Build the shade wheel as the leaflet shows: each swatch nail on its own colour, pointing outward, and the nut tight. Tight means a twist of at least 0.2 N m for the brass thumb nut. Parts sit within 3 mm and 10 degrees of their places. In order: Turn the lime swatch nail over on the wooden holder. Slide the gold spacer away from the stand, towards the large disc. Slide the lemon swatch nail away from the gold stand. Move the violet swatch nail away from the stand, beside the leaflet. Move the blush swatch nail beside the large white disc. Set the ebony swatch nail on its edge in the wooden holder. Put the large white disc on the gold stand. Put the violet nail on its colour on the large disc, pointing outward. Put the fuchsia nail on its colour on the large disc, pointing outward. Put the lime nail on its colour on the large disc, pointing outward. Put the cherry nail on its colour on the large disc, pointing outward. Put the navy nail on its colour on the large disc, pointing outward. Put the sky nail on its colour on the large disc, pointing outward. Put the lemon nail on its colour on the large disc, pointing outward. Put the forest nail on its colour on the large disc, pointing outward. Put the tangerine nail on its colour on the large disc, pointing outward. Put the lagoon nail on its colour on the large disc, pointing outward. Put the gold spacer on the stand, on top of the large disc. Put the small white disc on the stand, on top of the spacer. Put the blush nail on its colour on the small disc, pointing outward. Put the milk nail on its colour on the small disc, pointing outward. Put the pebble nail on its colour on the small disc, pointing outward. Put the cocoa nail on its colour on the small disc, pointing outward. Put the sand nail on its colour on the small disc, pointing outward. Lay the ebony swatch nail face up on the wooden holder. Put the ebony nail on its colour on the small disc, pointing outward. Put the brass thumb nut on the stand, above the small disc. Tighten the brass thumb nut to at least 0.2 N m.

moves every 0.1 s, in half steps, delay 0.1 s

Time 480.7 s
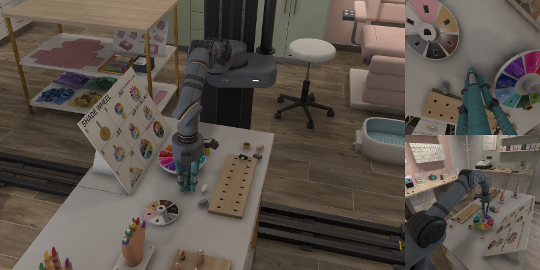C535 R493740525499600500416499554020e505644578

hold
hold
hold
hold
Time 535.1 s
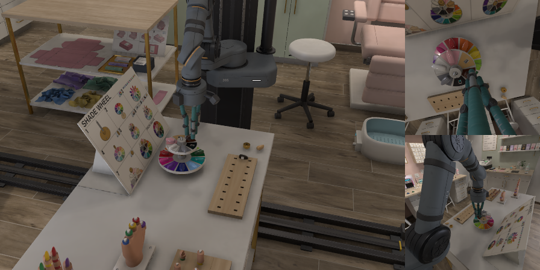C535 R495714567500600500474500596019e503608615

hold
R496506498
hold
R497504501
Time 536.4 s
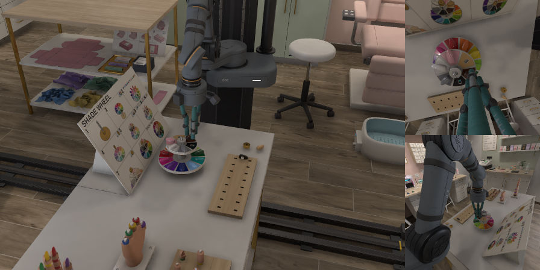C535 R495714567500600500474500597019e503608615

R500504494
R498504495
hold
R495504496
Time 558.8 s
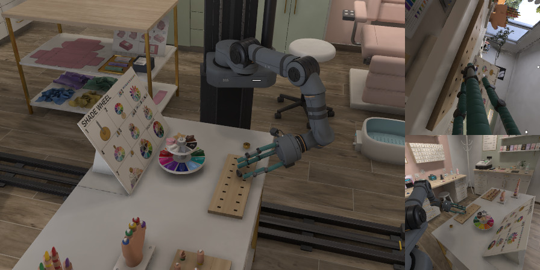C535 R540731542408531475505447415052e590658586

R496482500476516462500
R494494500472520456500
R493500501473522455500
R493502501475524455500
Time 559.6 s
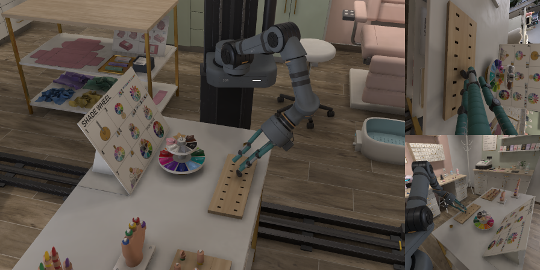C535 R538730542435574483442437448031e568630589

R496502500485534457500
R496504500487536458500
R496504500489538457500
R495504502491540458500
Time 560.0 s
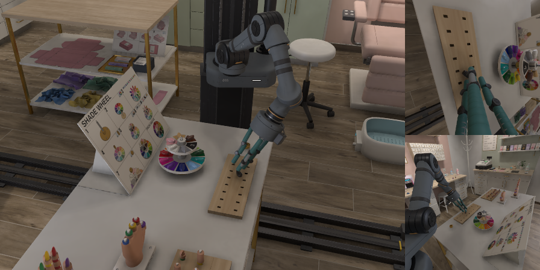C535 R537730542457589488414455474031e554623590

R495502502495540459500
R496502500497542460500
R498502499501542461500
R497502501503540465500
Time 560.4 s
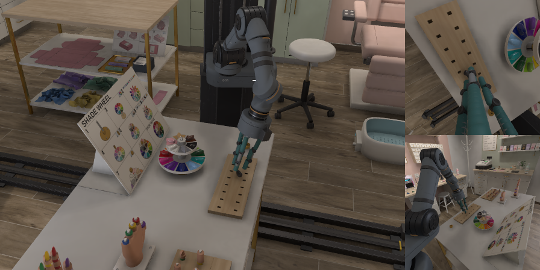C535 R536731543481598495402482505031e541620590

R497502501504534469500
R497504503504528474500
R499506502502518484500
R499506502503508493500
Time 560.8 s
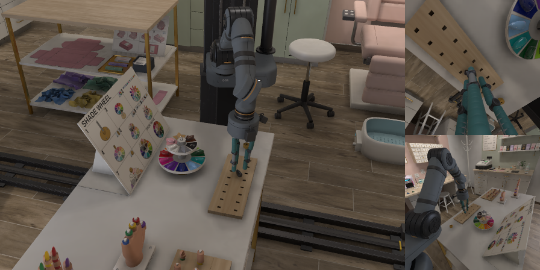C535 R536731543499600499403499525031e533621589

R502504501502502496500
hold
hold
R499500502
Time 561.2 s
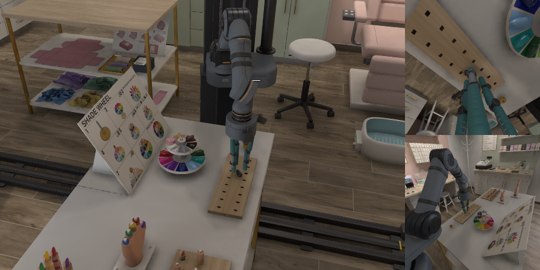C535 R536732543500600500403501526031e532621589

R500504500500496500500
R501512498500488500500
R501520498500484500500
R501522498
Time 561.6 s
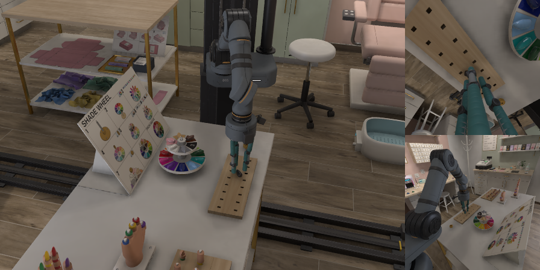C535 R536734542500600500402500519031e532623588

R500520500500496500469
R500512500
hold
R500500500
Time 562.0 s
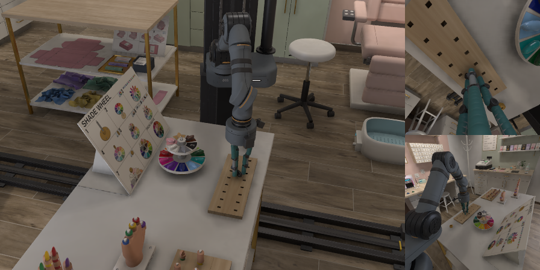C535 R536737542500600500402500517021e532624586

hold
hold
hold
hold
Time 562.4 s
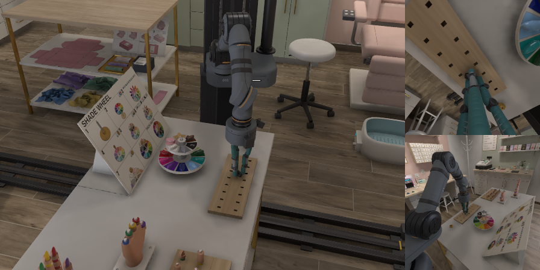C535 R536737542500600500402500517020e532624587

R497484501500506500500
R490466503500516500500
R477440508502538501500
R462422513502562501500
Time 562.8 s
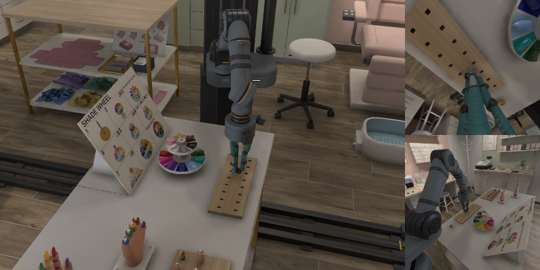C535 R534730543500600500405500531019e531620590

R450412516500582500500
R440416519502596501500
R438436520502604501500
R436460519502606501500
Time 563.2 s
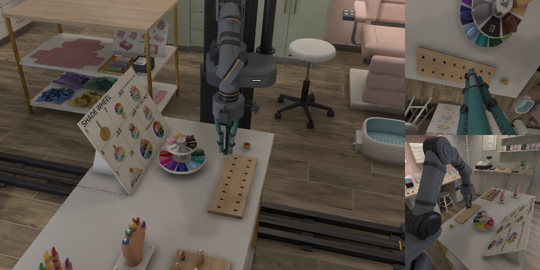C535 R522713547501600499446501584019e525612600

R437484522502606501500
R438496520501606503500
R438500520501604503500
R438500520502602501500
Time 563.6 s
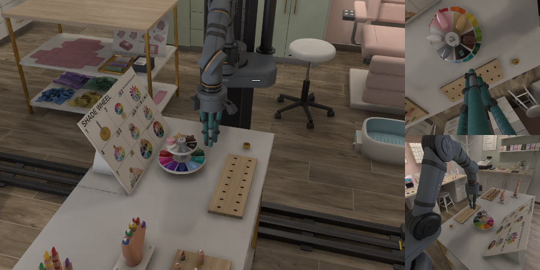C535 R508711551500600500521500598019e520610603

R445506519500590500500
R455512514499574502500
R473514508501548503500
R488512504502524501500
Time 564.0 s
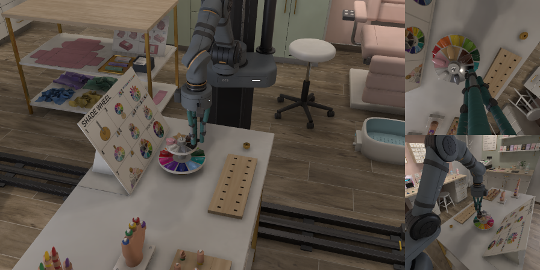C535 R499713555501600500569500572019e516610603

hold
R498502499499502502500
hold
hold
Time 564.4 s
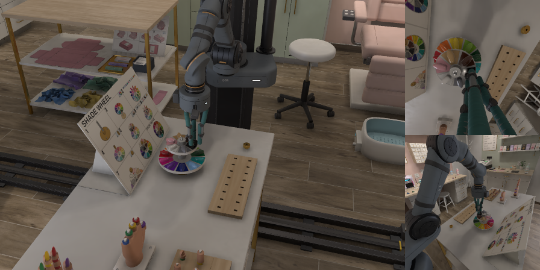C535 R498713555500600500572500569019e516611603

hold
R501496498501504498500
R502496496501506498500
R501502498500506500500
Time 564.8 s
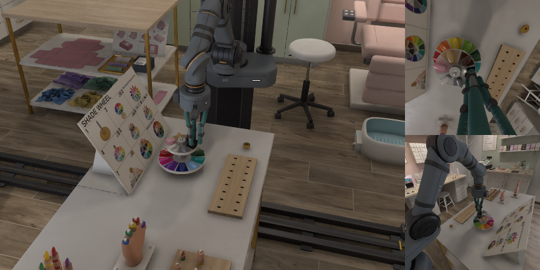C535 R498713554500600500574499568019e516611603

R500508500
R500510500
R500512500500498500500
R501512503500496500500
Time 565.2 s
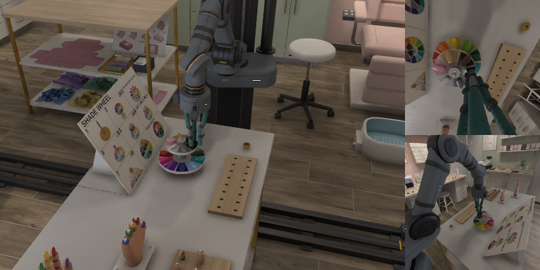C535 R498715554500600500574500567019e516611602

R501510503500494500500
hold
hold
hold
hold
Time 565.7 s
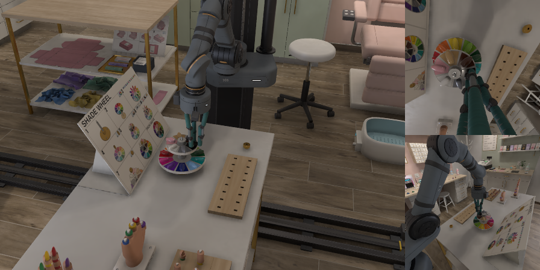C535 R498715555499600500573500569019e516611602

hold
hold
R501510498
hold
hold
R501502498500500500500
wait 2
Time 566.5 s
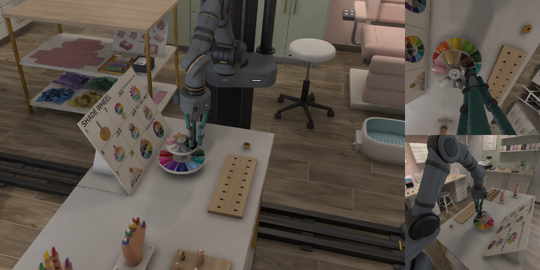C535 R498715555499600500573500569019e516611602

hold
R500500500
hold
hold
hold
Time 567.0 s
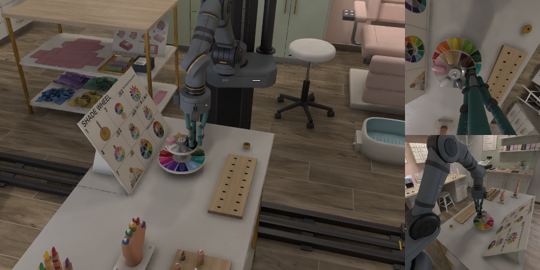C535 R498715555499600500573500569019e516611602

R500500500500500500510
hold
hold
hold
hold
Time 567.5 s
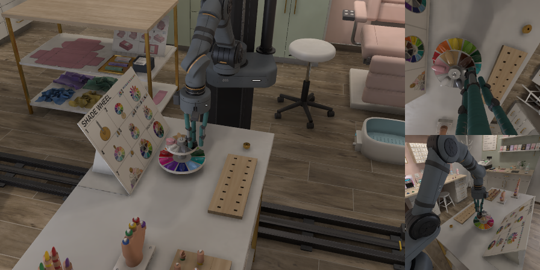C535 R498715555499600500573500569030e516611602

R501494498
R503486499
R503474499
R506466502501494498511
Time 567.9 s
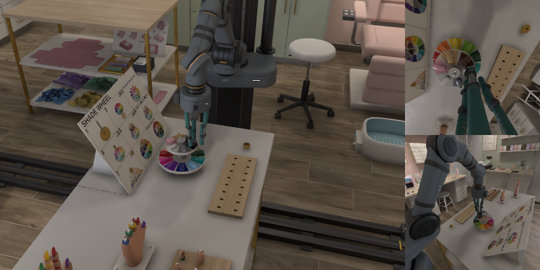C535 R499712555499600500573500569030e517610604

R524476516501472498500
R546490531500448500500
R574496547500422500500
R593498559500400500500
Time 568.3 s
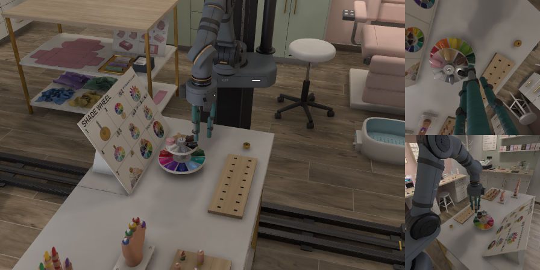C535 R508709561500600500543500590041e522606611

R600506567501390498500
R604520568501386498500
R602550567501386498500
R603580565503388499500
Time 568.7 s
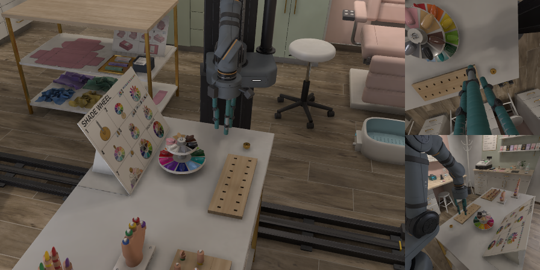C535 R530714575500600499461501592041e531602620

R596596562503396499500
R585596556501406498500
R559576541501434498500
R532552522501466498500
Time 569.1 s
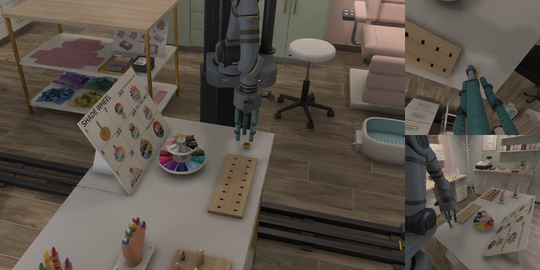C535 R548733587499600500412500548041e542605611

R512526507501488498500
hold
R500500500
hold
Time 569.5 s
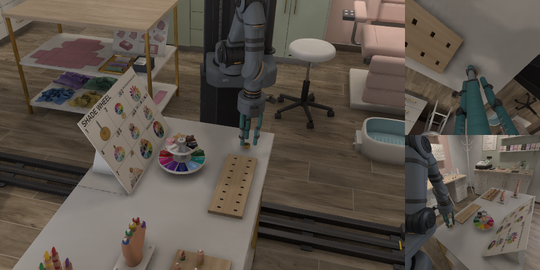C535 R549736588500600500410500543041e544607608

hold
R496506498
R492512499
R494516500
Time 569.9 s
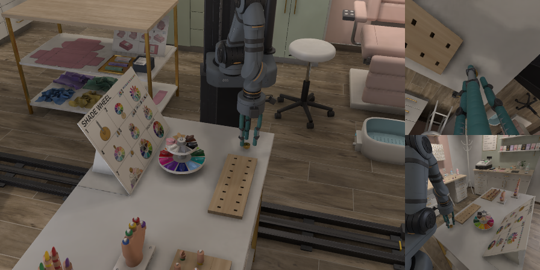C535 R548738587500600500410500543041e544608606

R497516501
R500516500
R500516500500498500460e494512487
R500510500
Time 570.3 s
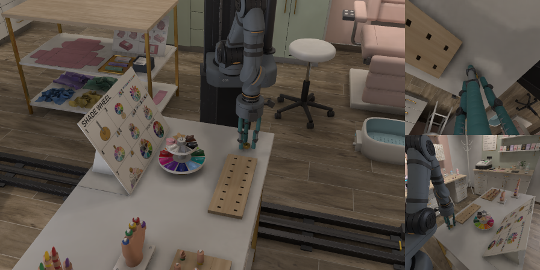C535 R548741587500600500410500543041e544611602

R500504500499500497500
hold
R500500500500500500500
hold
